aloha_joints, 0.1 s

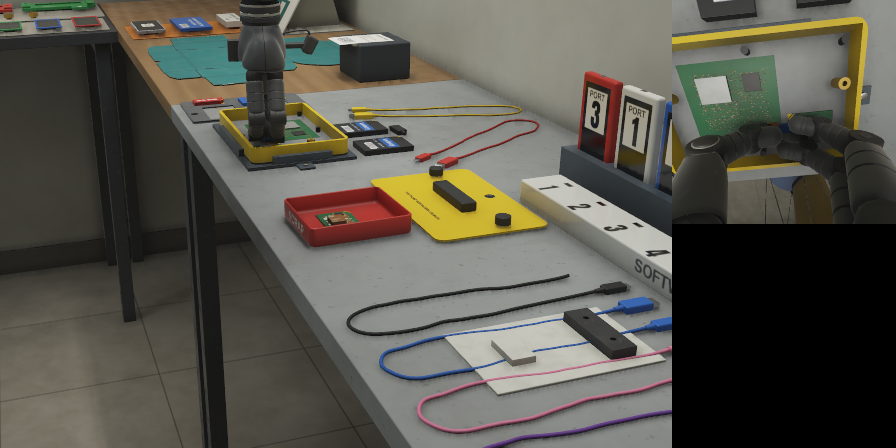R joints -15 132 3 128 -52 21 -74, 540 -497 869, -1 0 -100, -81 -58 1, 0, tips 0 -14 160, 15 14 162, -15 2 156. Torso joints 499. Base. Camera -637 -1195 1278, 83 41 -37, 44 -90 -1
[-0.267, 2.295, 0.046, 2.230, -0.916, 0.374, -1.289, 0.00, 0.000, -0.014, 0.160, 0.015, 0.014, 0.162, -0.015, 0.002, 0.156, 0.499, 0.000, 0.000, 0.000]

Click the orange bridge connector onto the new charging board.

[-0.261, 2.298, 0.045, 2.231, -0.914, 0.378, -1.288, 0.00, 0.000, -0.005, 0.155, 0.015, 0.005, 0.158, -0.015, 0.002, 0.156, 0.498, 0.000, 0.000, -0.001]
